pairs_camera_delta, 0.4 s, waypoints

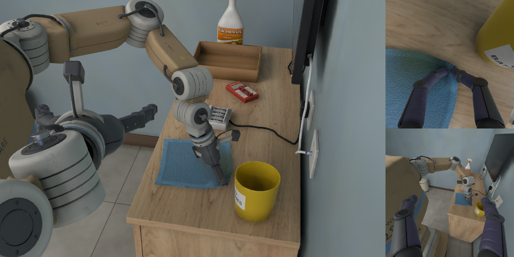R -131 -24 624, -6 -29 96, 100 -1 6, 126, tips 0 -74 146, 0 74 147. L 78 133 1202, 34 73 60, 17 58 -80, 4, tips 0 9 146, 0 -11 147. Camera 1633, 1 -81 -59

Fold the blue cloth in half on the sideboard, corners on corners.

R: position x=+0 y=+0 z=+0 | L: position x=-1 y=+3 z=+3 rotation rx=+0.1 ry=-0.2 rz=+0.3 grip=-4 thumb thumb_x=+0 thumb_y=-13 thumb_z=-5 index index_x=+0 index_y=+18 index_z=-8
